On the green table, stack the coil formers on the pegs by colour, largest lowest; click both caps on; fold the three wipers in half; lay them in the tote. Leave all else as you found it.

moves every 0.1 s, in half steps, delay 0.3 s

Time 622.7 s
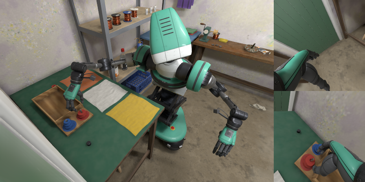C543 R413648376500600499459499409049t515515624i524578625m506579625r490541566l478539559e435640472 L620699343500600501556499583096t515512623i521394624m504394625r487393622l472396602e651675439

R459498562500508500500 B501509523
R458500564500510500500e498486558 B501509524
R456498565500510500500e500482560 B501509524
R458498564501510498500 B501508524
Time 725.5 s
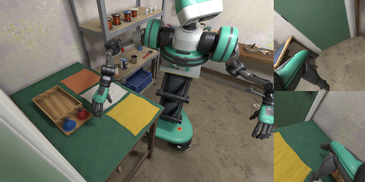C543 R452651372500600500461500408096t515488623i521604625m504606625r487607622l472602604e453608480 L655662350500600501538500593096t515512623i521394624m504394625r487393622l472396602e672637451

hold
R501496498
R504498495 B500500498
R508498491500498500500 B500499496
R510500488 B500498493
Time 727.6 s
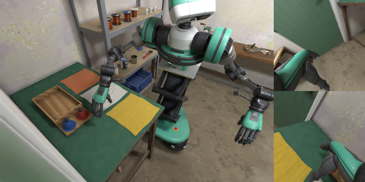C543 R452651372500600501461501408096t515488623i521604625m504606625r487607622l472602604e457620478 L630662342500600501553500585096t515512623i521394624m504394625r487393622l472396602e665637439

R542500449498490499500 B498495474
R545498452498490499500 B498495474
R544498453500490500500 B498494475
R541500453500490500500 B499495476
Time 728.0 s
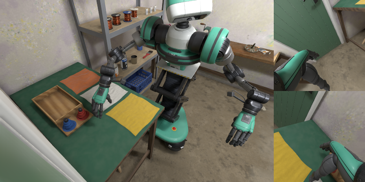C543 R452651372500600501461501408096t515488623i521604625m504606625r487607622l472602604e459622477 L619662340500600501559500581096t515512623i521394624m504394625r487393622l472396602e661637434

R538500454499490502500e512494458 B499495476
R537500455499492502500 B499496477
R536498457500492500500 B498495478
R535498461498492499500 B498496480
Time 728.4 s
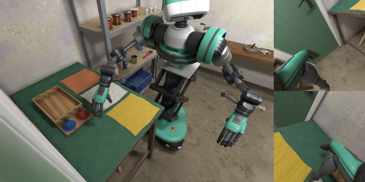C543 R452651372500600501461501408096t515488623i521604625m504606625r487607622l472602604e461623477 L609662339500600501564500576096t515512623i521394624m504394625r487393622l472396602e657637430

R532498464498492499500 B499496481
R530500467500494500500 B499496483
R527500468500494500500 B499496484
R523498472499494502500 B499497486
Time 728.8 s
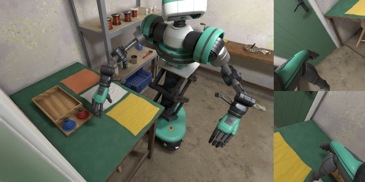C543 R452651373500600500460500408096t515488623i521604625m504606625r487607622l472602604e463622478 L600662338500600501569500572096t515512623i521394624m504394625r487393622l472396602e653637426

R519498477 B500498488
R517500480500496500500 B500498490
R514500483 B499498492
R510500488500498500500 B499499493
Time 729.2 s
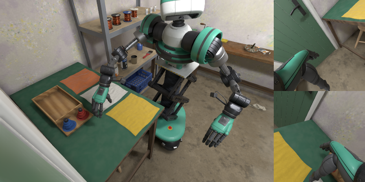C543 R452651373500600500460500408096t515488623i521604625m504606625r487607622l472602604e465621478 L593662339500600501572500569096t515512623i521394624m504394625r487393622l472396602e650637424

R508498494
B500500498
hold
hold
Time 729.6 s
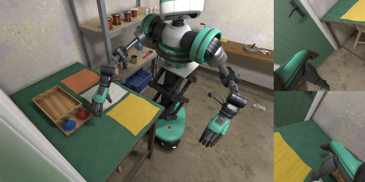C543 R452651373500600501460500408096t515488623i521604625m504606625r487607622l472602604e466621478 L589662339500600501574500568096t515512623i521394624m504394625r487393622l472396602e648637422

hold
hold
Re511512496
Re525528489
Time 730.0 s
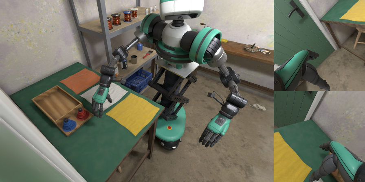C543 R452651373500600501460500408096t515488623i521604625m504606625r487607622l472602604e466621478 L589662339500600501574500567096t515512623i521394624m504394625r487393622l472396602e648637422

Re536536485
Re540538483
Re541532482
hold
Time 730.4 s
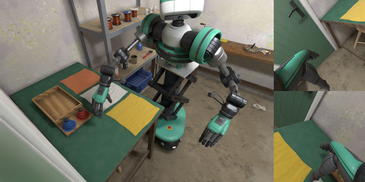C543 R452651373500600500460500408096t515488623i521604625m504606625r487607622l472602604e468623477 L589662339500600501574500567096t515512623i521394624m504394625r487393622l472396602e648637422

R500500500
hold
hold
hold
